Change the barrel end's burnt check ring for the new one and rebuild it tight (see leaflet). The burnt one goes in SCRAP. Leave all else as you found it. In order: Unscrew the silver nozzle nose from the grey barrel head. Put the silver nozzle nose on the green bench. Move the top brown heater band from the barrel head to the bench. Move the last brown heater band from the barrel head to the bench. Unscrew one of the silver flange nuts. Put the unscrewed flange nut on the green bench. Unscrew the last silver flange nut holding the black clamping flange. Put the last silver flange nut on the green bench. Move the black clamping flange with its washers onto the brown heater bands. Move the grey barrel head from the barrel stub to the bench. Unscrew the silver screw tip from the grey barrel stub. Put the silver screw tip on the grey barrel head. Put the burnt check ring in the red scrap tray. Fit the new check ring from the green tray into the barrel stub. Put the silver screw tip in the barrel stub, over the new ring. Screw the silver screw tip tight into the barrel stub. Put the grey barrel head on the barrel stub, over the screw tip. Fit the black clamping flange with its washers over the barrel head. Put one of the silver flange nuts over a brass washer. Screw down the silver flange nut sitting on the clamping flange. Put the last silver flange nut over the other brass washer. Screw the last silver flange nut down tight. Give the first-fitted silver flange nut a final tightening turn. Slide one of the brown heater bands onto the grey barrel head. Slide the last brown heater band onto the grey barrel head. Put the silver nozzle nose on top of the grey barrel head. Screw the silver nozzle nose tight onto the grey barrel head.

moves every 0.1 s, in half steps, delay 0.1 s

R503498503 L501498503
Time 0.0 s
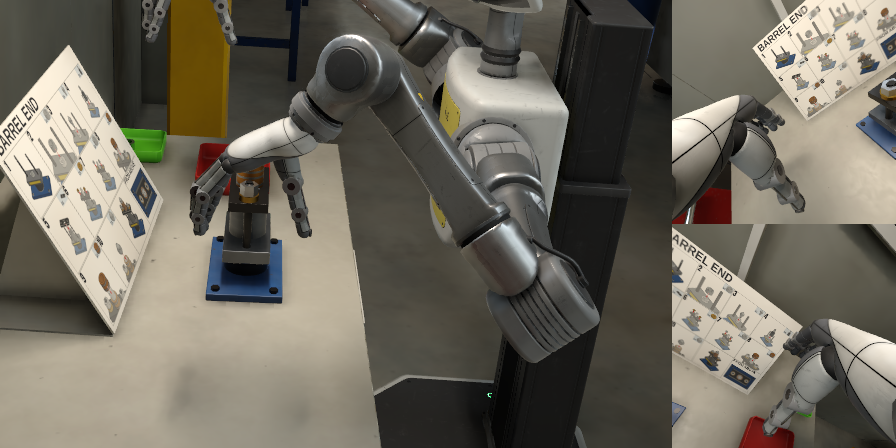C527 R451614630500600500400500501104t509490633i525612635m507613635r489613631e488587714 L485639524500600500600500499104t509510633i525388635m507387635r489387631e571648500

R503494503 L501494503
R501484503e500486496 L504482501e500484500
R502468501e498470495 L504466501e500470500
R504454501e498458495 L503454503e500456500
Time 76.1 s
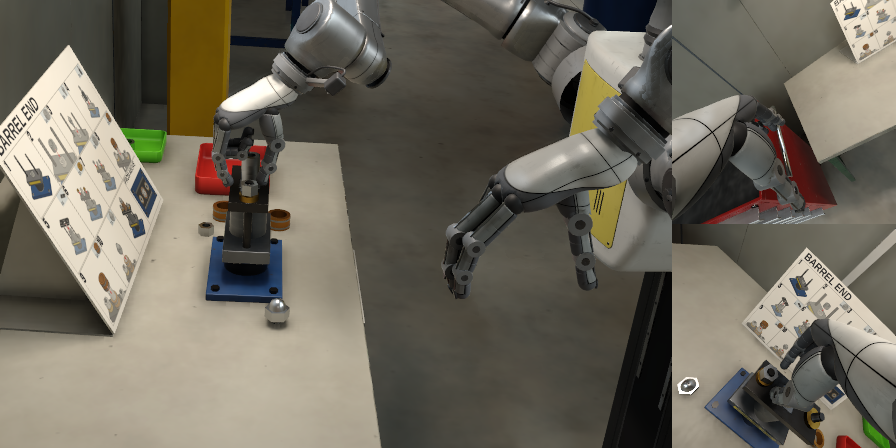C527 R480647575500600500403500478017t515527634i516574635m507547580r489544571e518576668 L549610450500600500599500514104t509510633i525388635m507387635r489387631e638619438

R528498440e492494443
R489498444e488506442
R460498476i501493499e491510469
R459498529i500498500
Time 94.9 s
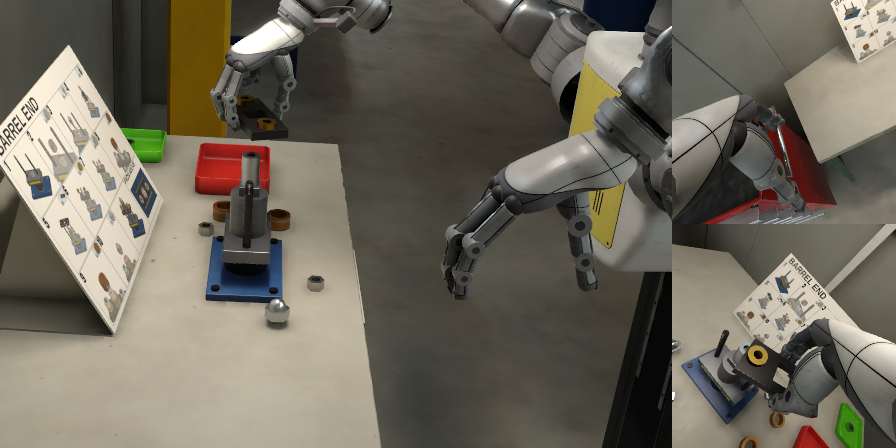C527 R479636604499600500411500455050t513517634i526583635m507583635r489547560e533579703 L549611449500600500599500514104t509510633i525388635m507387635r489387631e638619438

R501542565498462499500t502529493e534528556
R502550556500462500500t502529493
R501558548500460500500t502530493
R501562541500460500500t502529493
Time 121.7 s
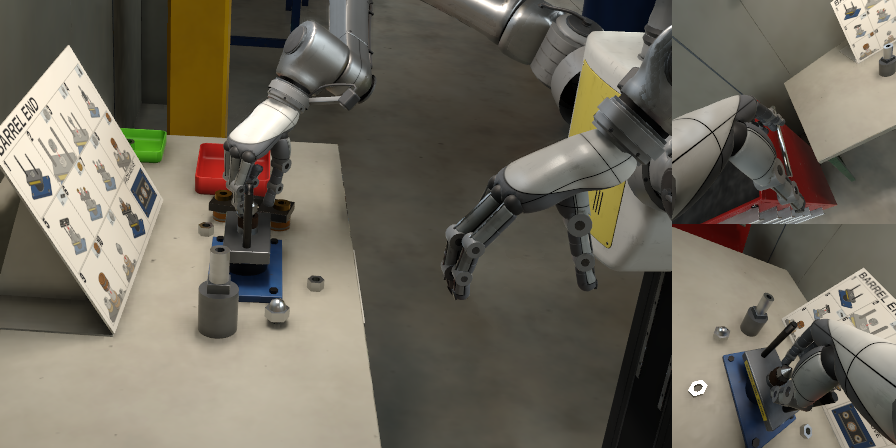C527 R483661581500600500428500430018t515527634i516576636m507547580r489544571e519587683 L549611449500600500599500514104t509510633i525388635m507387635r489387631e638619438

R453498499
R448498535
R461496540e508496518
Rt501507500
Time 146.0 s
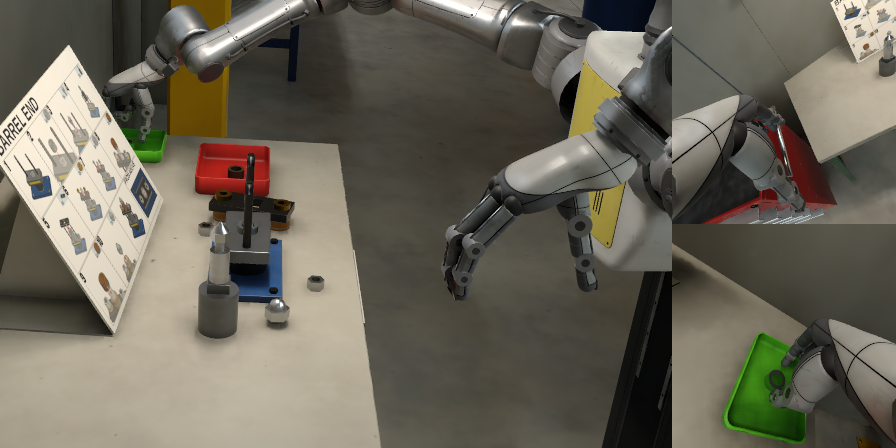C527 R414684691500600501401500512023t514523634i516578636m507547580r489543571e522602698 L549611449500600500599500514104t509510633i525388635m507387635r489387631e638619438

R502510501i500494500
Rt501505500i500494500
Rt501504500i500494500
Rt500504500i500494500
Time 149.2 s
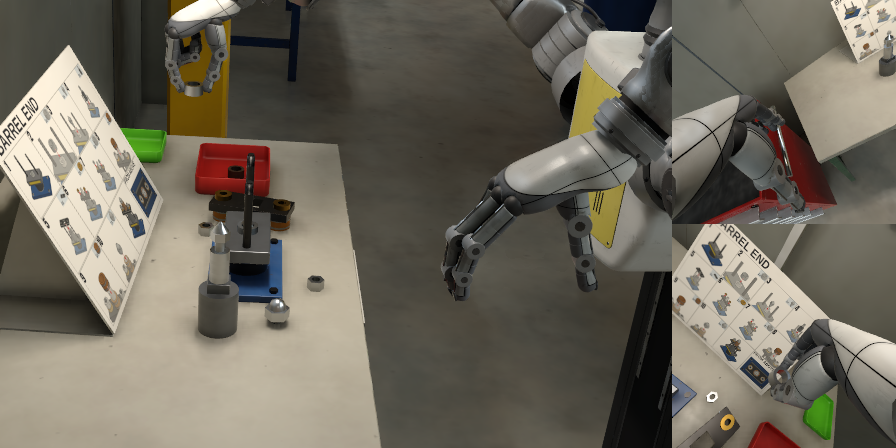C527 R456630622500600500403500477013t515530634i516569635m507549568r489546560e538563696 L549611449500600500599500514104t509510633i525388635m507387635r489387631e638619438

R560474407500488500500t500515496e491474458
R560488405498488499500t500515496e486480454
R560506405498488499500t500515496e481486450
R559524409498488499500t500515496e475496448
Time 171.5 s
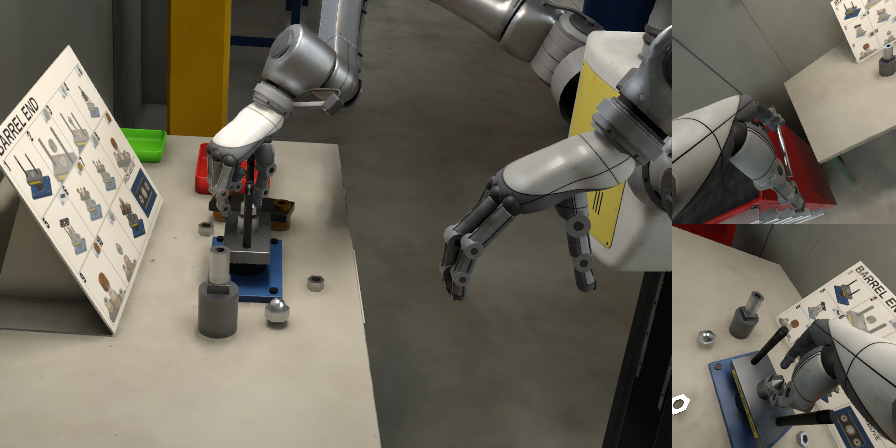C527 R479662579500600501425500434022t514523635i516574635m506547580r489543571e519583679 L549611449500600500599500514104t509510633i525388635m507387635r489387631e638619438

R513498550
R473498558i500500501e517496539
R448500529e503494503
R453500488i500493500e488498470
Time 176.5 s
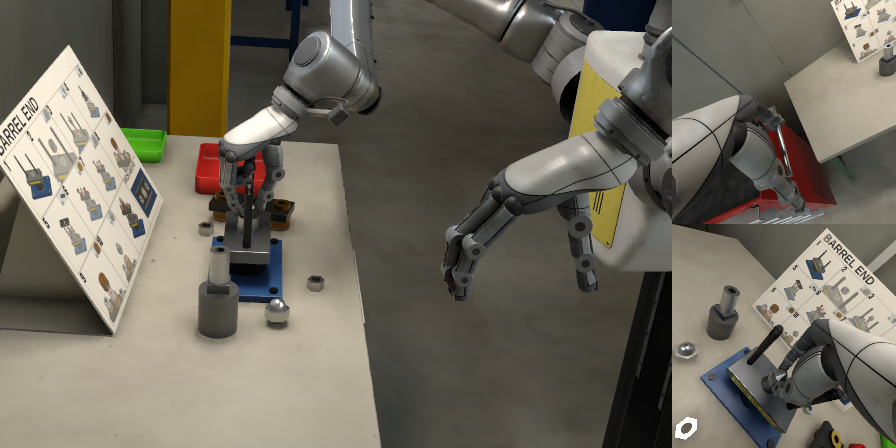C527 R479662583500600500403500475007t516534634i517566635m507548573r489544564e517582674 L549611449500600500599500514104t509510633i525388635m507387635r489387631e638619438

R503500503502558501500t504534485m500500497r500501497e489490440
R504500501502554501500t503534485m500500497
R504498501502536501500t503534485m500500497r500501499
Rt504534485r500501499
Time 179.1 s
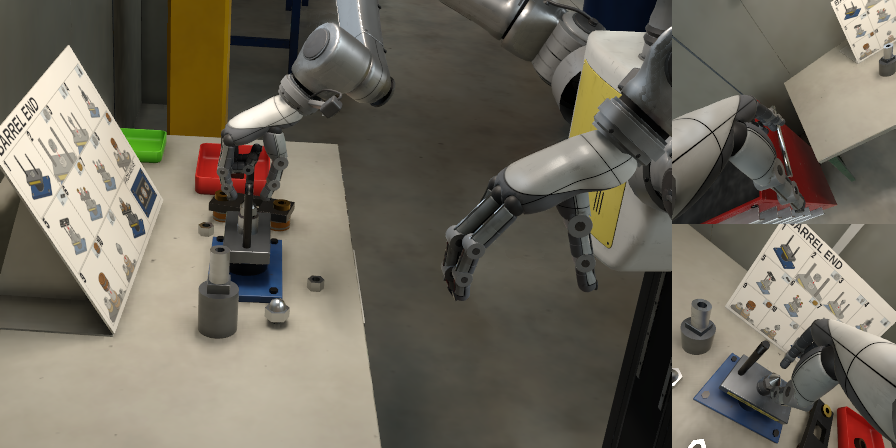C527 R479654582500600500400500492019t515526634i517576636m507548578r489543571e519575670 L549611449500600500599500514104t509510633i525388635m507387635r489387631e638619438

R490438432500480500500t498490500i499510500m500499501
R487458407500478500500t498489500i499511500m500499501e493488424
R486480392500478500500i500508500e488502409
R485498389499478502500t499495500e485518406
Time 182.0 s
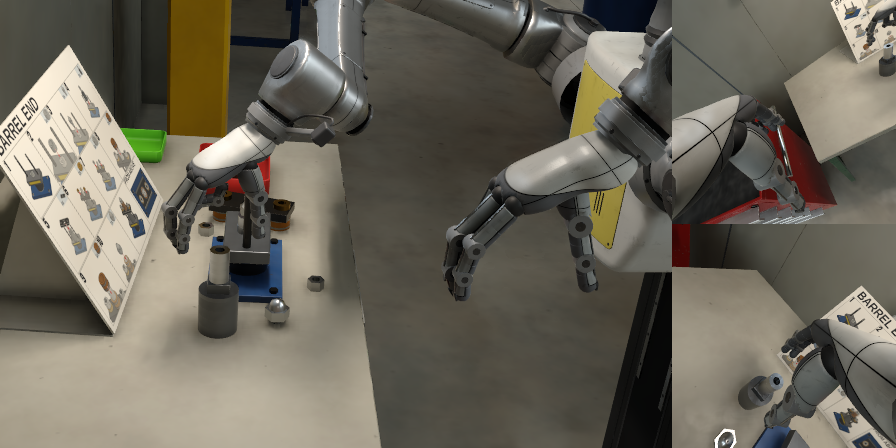C527 R473657542500600500408500461085t510501634i525601635m507602635r489543571e513585639 L549611449500600500599500514104t509510633i525388635m507387635r489387631e638619438

R501572503t502510500i500490500m500489500e489542485
R501570503t501505500i500496500m500495500e489544489
R501562503t501504500i501496500m500496500
R503548503t500503500i500498500
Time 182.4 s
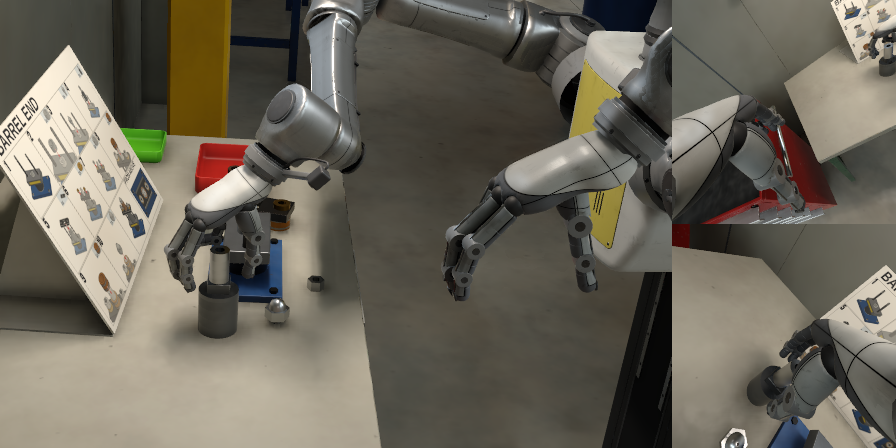C527 R473672542500600500408500460067t512509634i525593636m507593635r489543571e511593637 L549611449500600500599500514104t509510633i525388635m507387635r489387631e638619438

R503526503t500513500i500493500m500493499r500501498
R501510503t500501500i500498500m500498500r500501500
R502502501t500502500i500496500m500496500r500500501
R502502501i500495500m500496501
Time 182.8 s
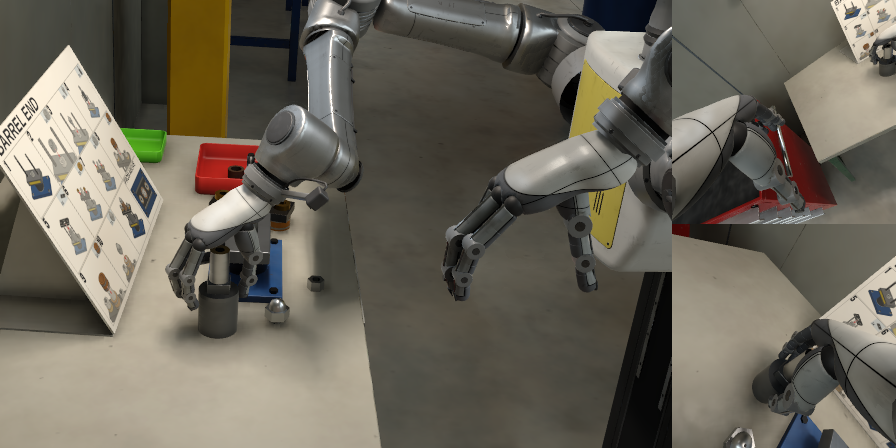C527 R473676542500600500408500461058t513514634i525588636m507588635r489544571e511597637 L549611449500600500599500514104t509510633i525388635m507387635r489387631e638619438

R501502503t500499500i500495500m500495500
Ri500495500m500495500
R503498503i500495500m500495500
Ri500495500m500495500
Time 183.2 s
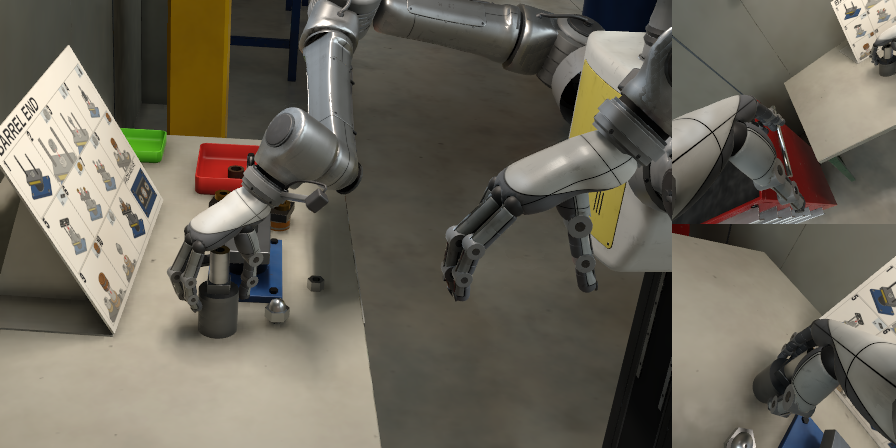C527 R473677542500600500408500461052t512513634i525582636m507582635r489543572e511597637 L549611449500600500599500514104t509510633i525388635m507387635r489387631e638619438

Ri500495500m500499500
Rt500508499i500497499m500497498r500500499
Rt501519497i499492498m500492497r500500497
Rt502529494i499487497m500486496
Rt502529494i498485497m500485496r500500497
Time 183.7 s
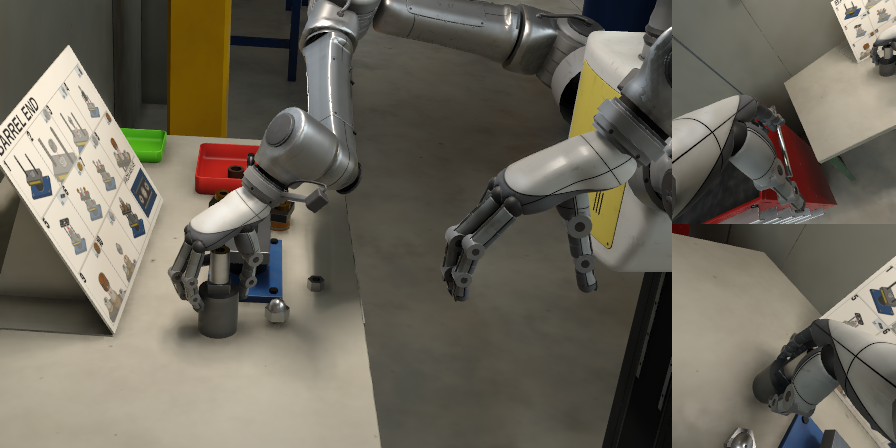C527 R473677542500600500408500461045t513518633i525580635m507581635r489543570e511597637 L549611449500600500599500514104t509510633i525388635m507387635r489387631e638619438

Rt502530493i498482496m499483495r500500497
Rt502530493r500500497
Rt502530493m499483495r500500497
Rt502530492r500501497
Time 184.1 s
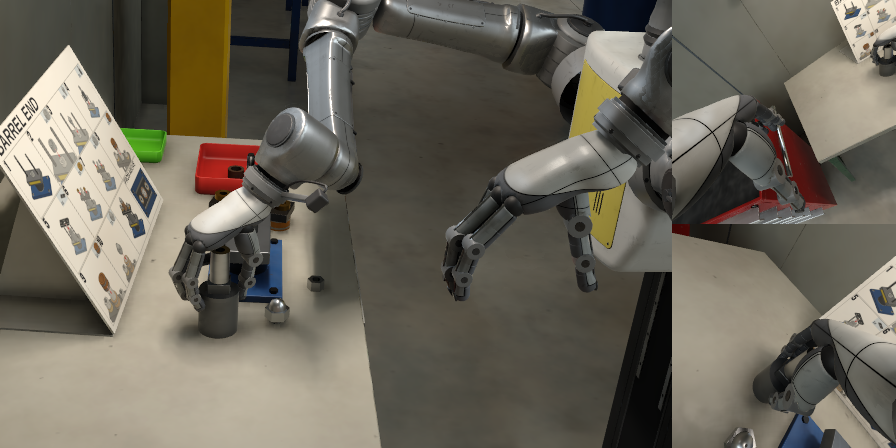C527 R473677542500600500408500460044t513519634i525579635m507580635r489543566e511597637 L549611449500600500599500514104t509510633i525388635m507387635r489387631e638619438

Rt502530492r500501497
Rt502530492r500501497
Rt502530492r500501497
Rt502530492
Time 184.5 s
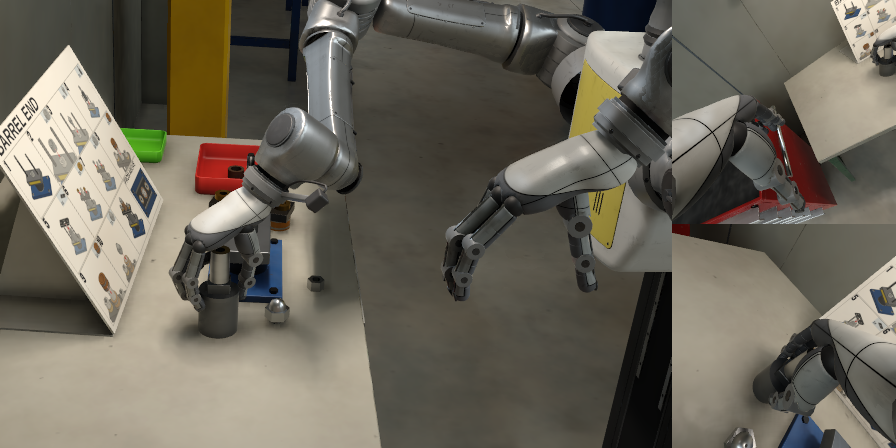C527 R473677542500600500408500460044t513519634i525579635m507580635r489545562e511597637 L549611449500600500599500514104t509510633i525388635m507387635r489387631e638619438

Rt502530492r500501498
Rt502530492r500502499
R502490501t502530492i499483496
R503478503t501530492
R502448505t501530492
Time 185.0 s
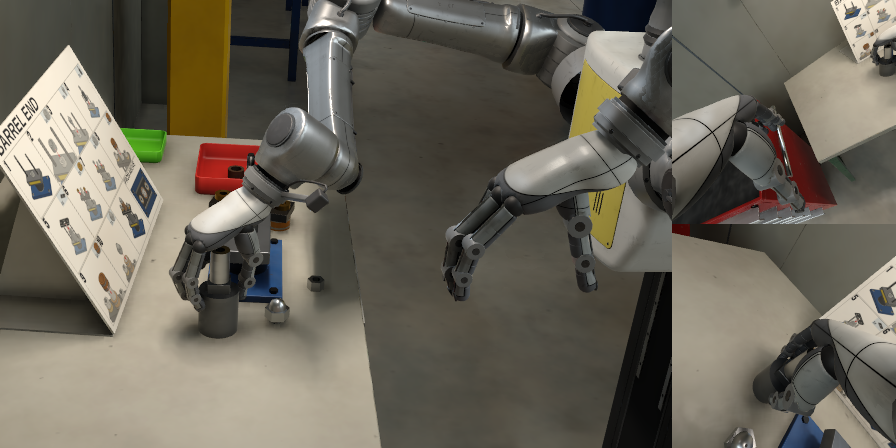C527 R473677542500600500408500460044t513519634i526579635m507580635r489547560e511596637 L549611449500600500599500514104t509510633i525388635m507387635r489387631e638619438

R503414510t501530492e512444507
R504386517t501530492e517428517
R508380524t501530492e518430524
R508386535t501530492e520434531
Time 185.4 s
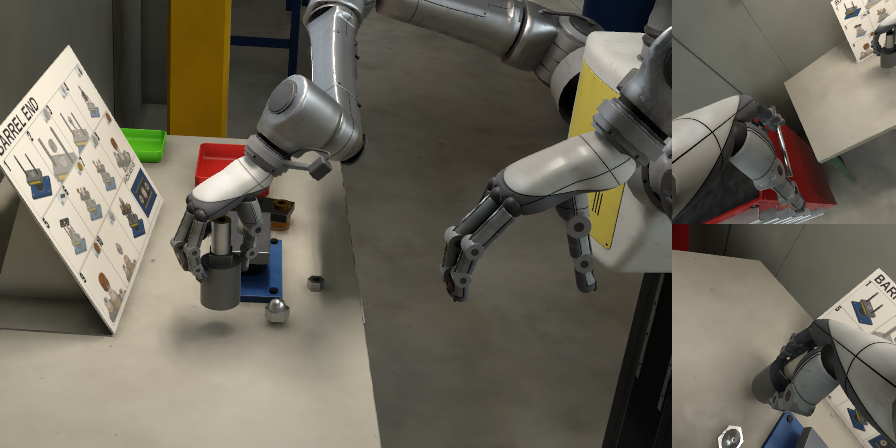C527 R473660544500600500408499460044t513519634i526579635m507580635r489547560e514584642 L549611449500600500599500514104t509510633i525388635m507387635r489387631e638619438

R507392543t501530492e522438538
R508394552t501530492e523442545
R510398557t501530492e525446551
R513406567t501530492e530448557
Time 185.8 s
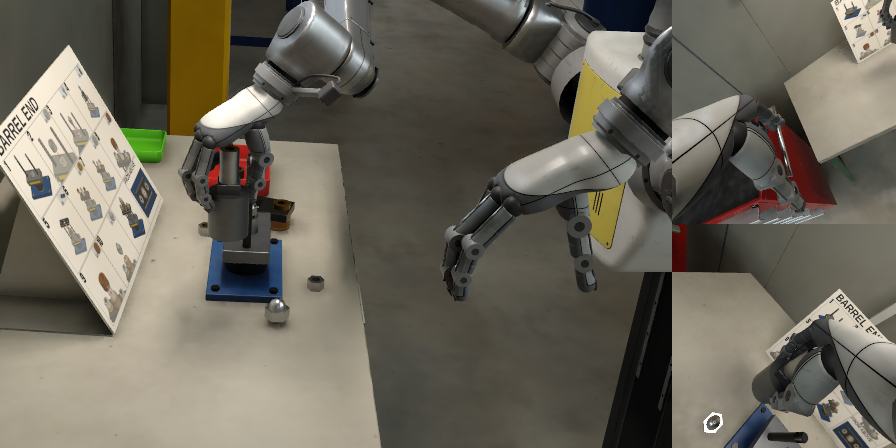C527 R475639553499600500408499461044t513519634i526579635m507580635r489547560e518571653 L549611449500600500599500514104t509510633i525388635m507387635r489387631e638619438

R514412574t501530492e531454564
R515430583t501530492e528468571
R515456588t501530492e527482575
R513496582t501530492e517500567
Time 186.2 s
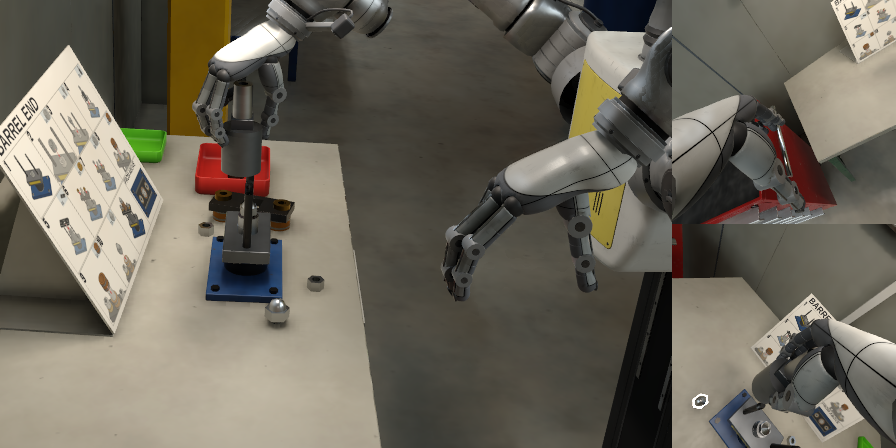C527 R477624569499600500408499460044t513519634i526579635m507580635r489547560e525564669 L549611449500600500599500514104t509510633i525388635m507387635r489387631e638619438

R512534569t501530492e506518556
R508566546t501530492e491534535
R504580527t501530492e483542517
R503570514t501530492e481540505
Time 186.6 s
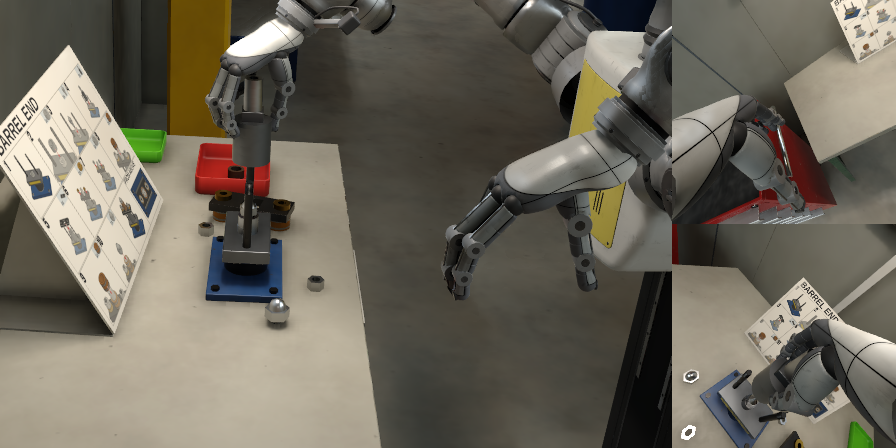C527 R479634581499600500408499460044t513519634i526578635m507579635r489547560e524570679 L549611449500600500599500514104t509510633i525388635m507387635r489387631e638619438

R503552508t501530492e484532498
R505534504t501530492e488522493
R506524502t501530492e490518494
R504510501t501530492e493510495
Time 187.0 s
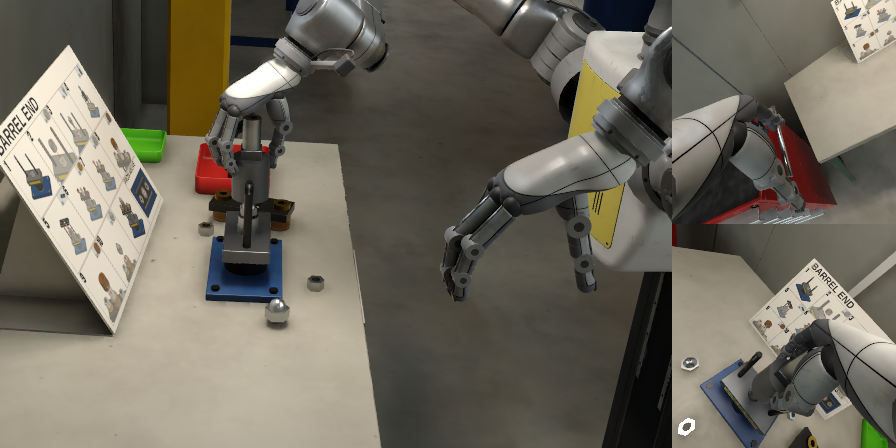C527 R479646582500600500408500461044t513519634i526578635m507580635r489547560e521576679 L549611449500600500599500514104t509510633i525388635m507387635r489387631e638619438

Rt501530492e497504497
Rt501530492
R503490503t501530492
Rt501530492
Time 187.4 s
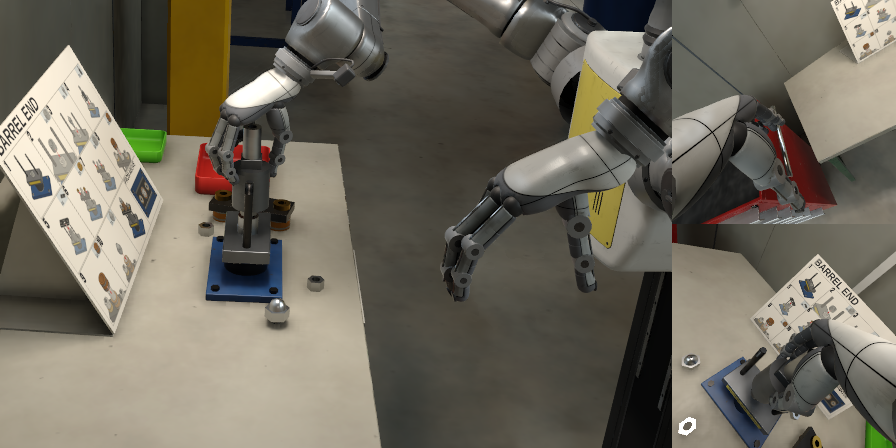C527 R479648582500600500408500461044t513519634i526578635m507580635r489547560e521577679 L549611449500600500599500514104t509510633i525388635m507387635r489387631e638619438

Rt501530492
Rt501530492
Rt501530492
Rt501530492
Rt501530492
Rt501530492
Rt501530492
Rt501530492
R501494503503502503500t501530492
R501498503t501530492
R503502503t501530492
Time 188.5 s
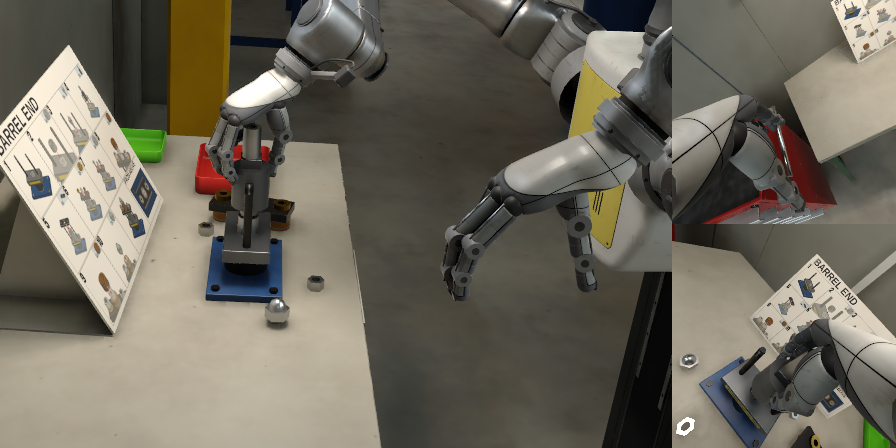C527 R479649582498600501408499461044t513519634i526578635m507580635r489547560e521577678 L549611449500600500599500514104t509510633i525388635m507387635r489387631e638619438

R503512503t501530492
R503524503t501530492
R503532503t501530492e488524491
R504532501t501530492e488522491
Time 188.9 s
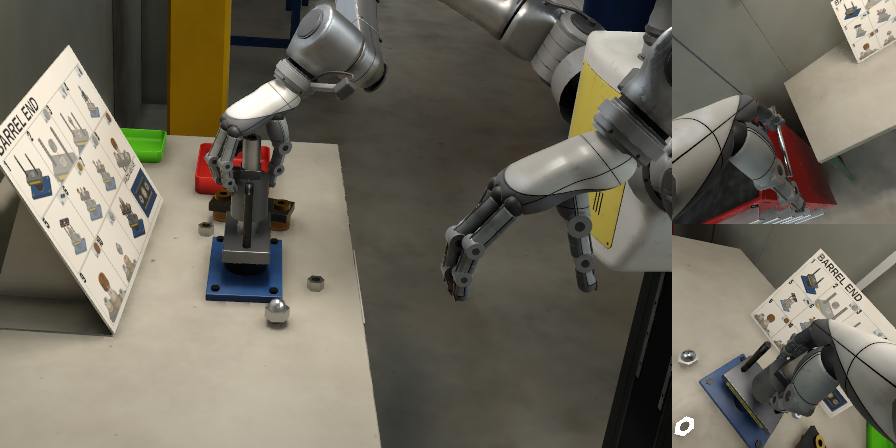C527 R479655582498600501408499461044t513519634i526578635m507579635r489547560e519581678 L549611449500600500599500514104t509510633i525388635m507387635r489387631e638619438

R504520501499500502500t501530492e492516493
Rt501530492e497506497
R501494503t501530492
Rt501530492
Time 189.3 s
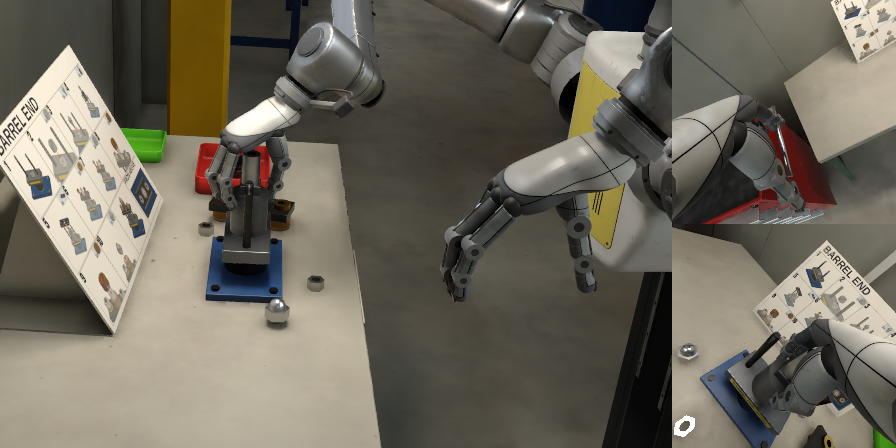C527 R479658582498600501408498461044t513519634i526578635m507579635r489547560e518583678 L549611449500600500599500514104t509510633i525388635m507387635r489387631e638619438

Rt501530492
Rt501530492
Rt501530492
R504492501t501530492
R504494501t501530492
Rt501530492
R501496503t501530492
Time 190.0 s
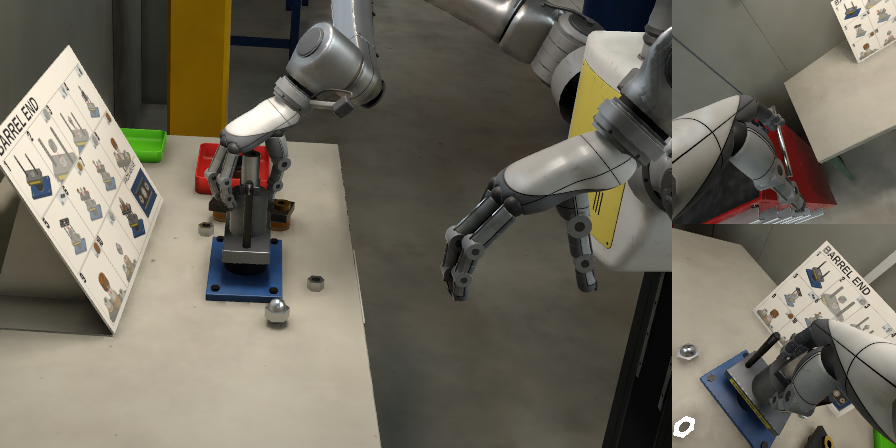C527 R479659582498600501408498461044t513519634i526578635m507579635r489547560e518583678 L549611449500600500599500514104t509510633i525388635m507387635r489387631e638619438

R501500503t500516497i499492498m500491497
Rt500499500i500499500m500499500
Ri500501500m500501500
hold
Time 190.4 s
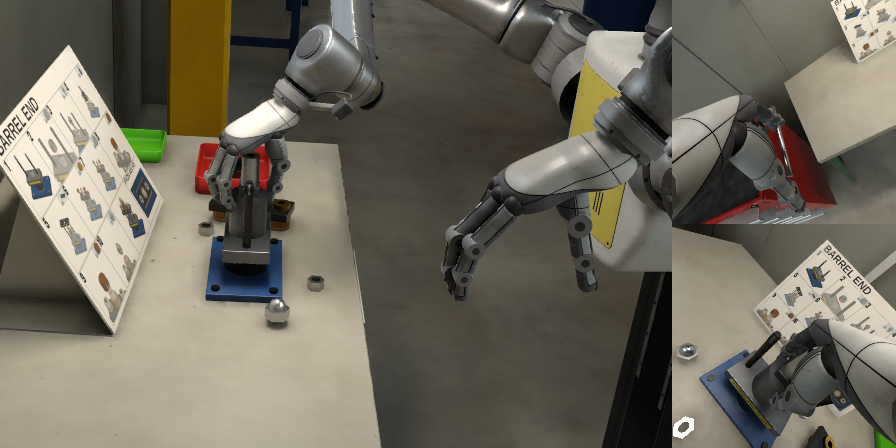C527 R479659582498600501408498461048t513516634i526580635m507581636r489547560e518584677 L549611449500600500599500514104t509510633i525388635m507387635r489387631e638619438

Rt500501500i500501500m500501500
Rt500499500i500501500m500501500
Rt499496500i500505500m500505500
Rt499493500i500510500m500509500r500498505
hold
Rt500497500r500499506
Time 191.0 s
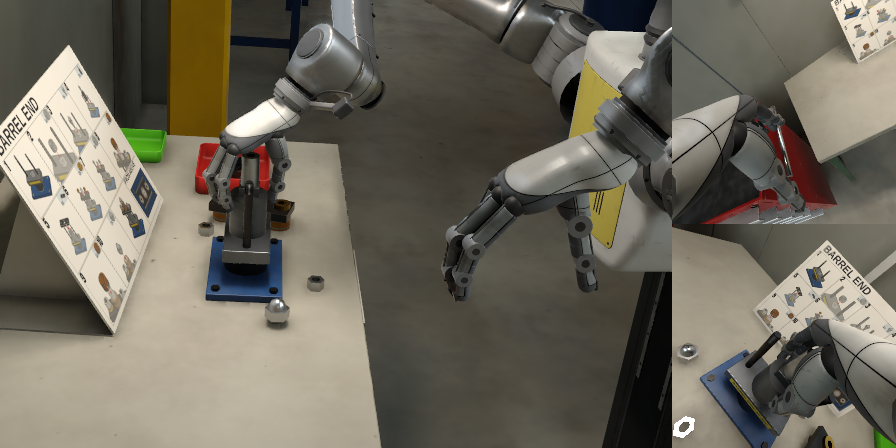C527 R479659582498600501408498461060t512512634i526588636m507588636r489546563e518584677 L549611449500600500599500514104t509510633i525388635m507387635r489387631e638619438

Rr500499506
Rt500501500i499500500r500499505
Rr500498504
Rr500499502
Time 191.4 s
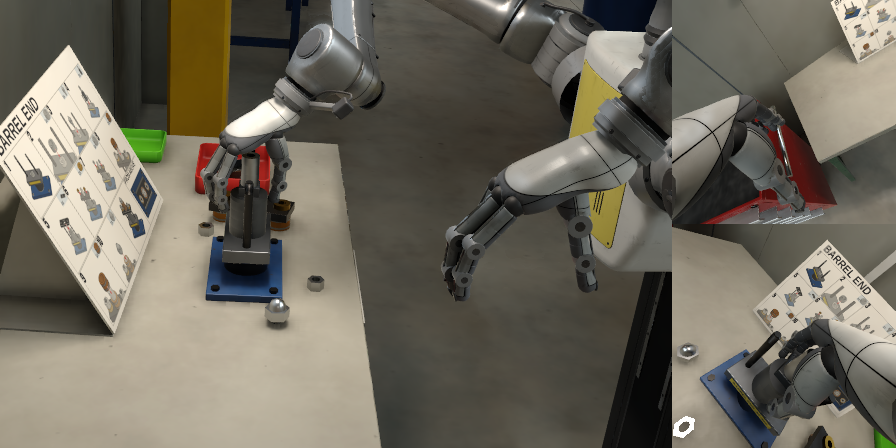C527 R479659582498600501408498461064t512510634i526591635m507591636r489544570e518584677 L549611449500600500599500514104t509510633i525388635m507387635r489387631e638619438

hold
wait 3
R501480503499500497500
R501458503498500495500
R501434503e518458503
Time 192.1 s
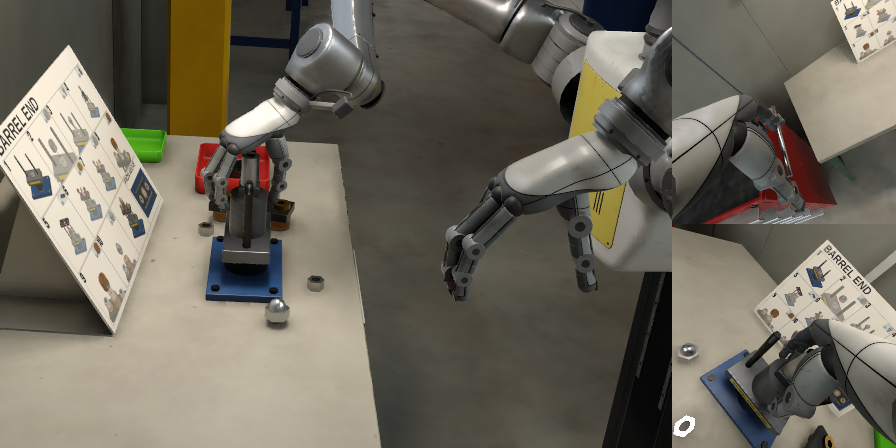C527 R479657582499600501408499461063t512511634i525590635m507591636r489543571e519581678 L549611449500600500599500514104t509510633i525388635m507387635r489387631e638619438

R504420501e522448500
R504418501e522452500
R502428505500498500500t500499500i500501500m500501500e520462504
R499454523500490500500e520480525
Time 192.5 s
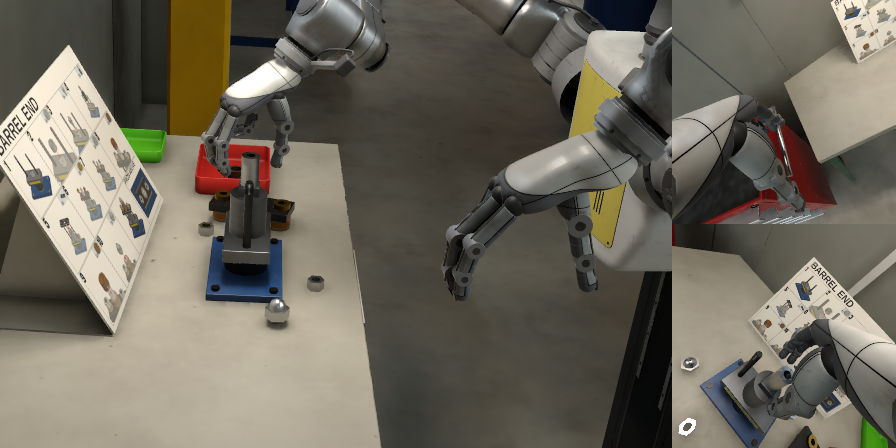C527 R479641582500600500408500461063t512511634i525590635m507591636r489543571e524572679 L550611449500600500599500514104t509510633i525388635m507387635r489387631e638619438

R500476545500480500500e522498549
R501496569500470500500e527512573
R500506584500464500500e534520584
R500514588500460500500e539520582
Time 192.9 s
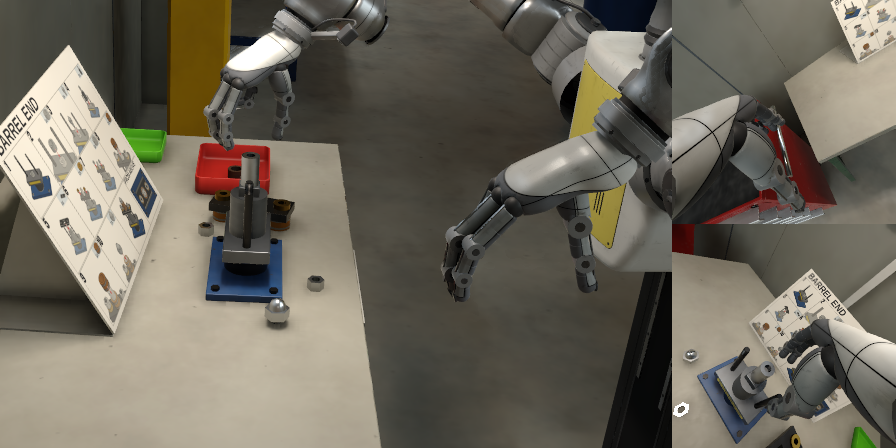C527 R479637593500600500416500446065t512510634i525591635m507592636r489543571e530573694 L549611449500600500599500514104t509510633i525388635m507387635r489387631e638619438

R502522584498460499500
R501532580500460500500
R500542577500460500500
R500550573501462498500
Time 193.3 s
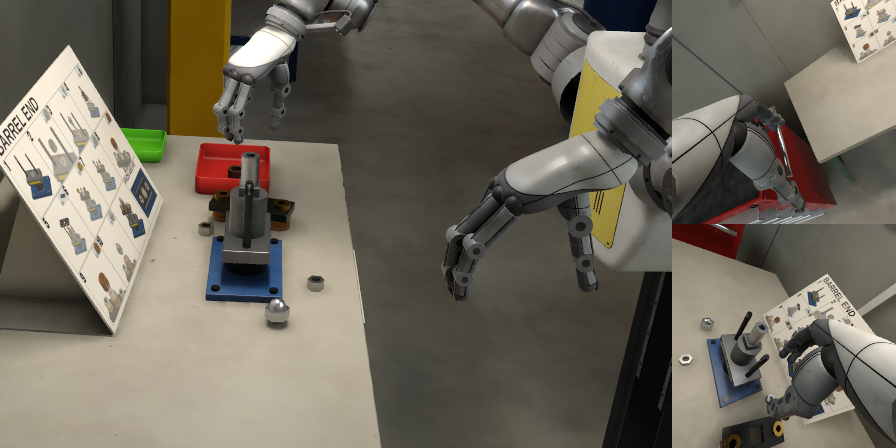C527 R479643610499600500435499424065t512510634i525591635m507592636r489543571e538578708 L549611449500600500599500514104t509510633i525388635m507387635r489387631e638619438

R499556564501462498500
R499566551500460500500
R501574541500460500500e492538510
R502574529500464500500e486538503
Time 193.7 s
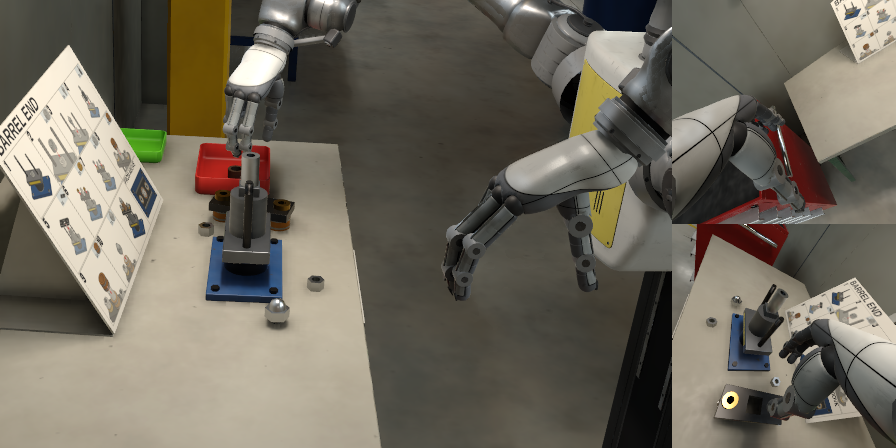C527 R478656622500600500460499408065t512510634i525591635m507592636r489543571e539586714 L549611449500600500599500514104t509510633i525388635m507387635r489387631e638619438

R500564517502468501500e479538494
R501544509502478501500e481530493
R503524503500488500500e488516493
Re493506495
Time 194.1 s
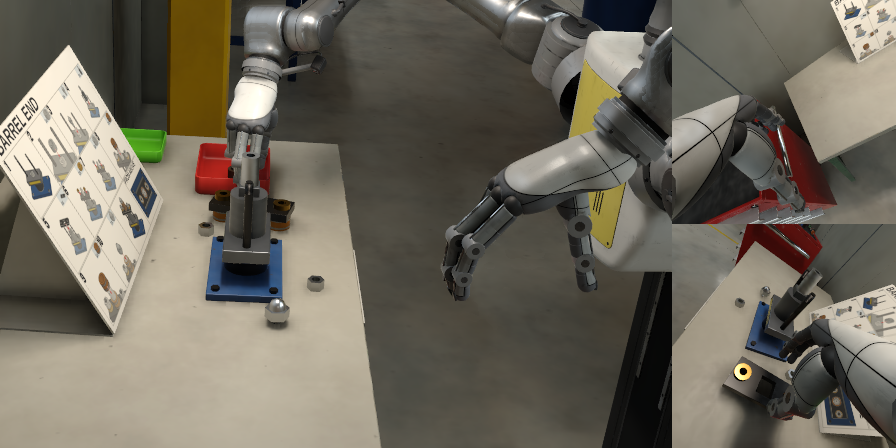C527 R478668625500600500479500402065t512510634i525591635m507592636r489543571e537592713 L549611449500600500599500514104t509510633i525388635m507387635r489387631e638619438

hold
hold
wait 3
R500500500
hold
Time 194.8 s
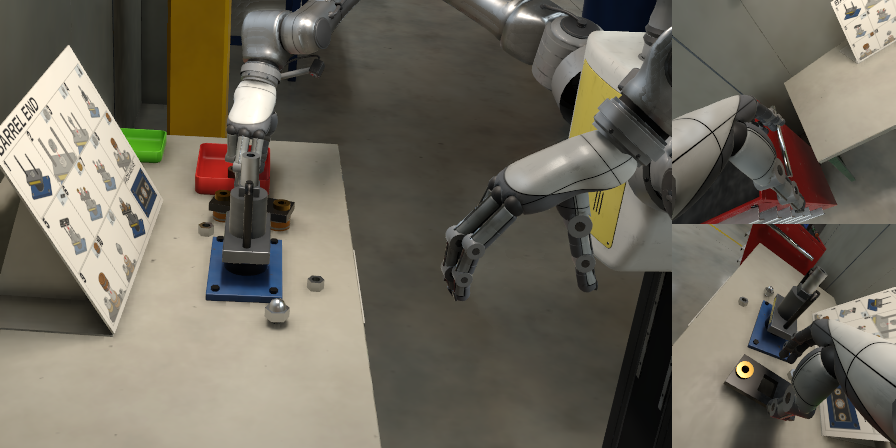C527 R478669625500600500479500402065t512510634i525591635m507592636r489543571e536592713 L549611449500600500599500514104t509510633i525388635m507387635r489387631e638619438

hold
hold
R503512503
R503524503
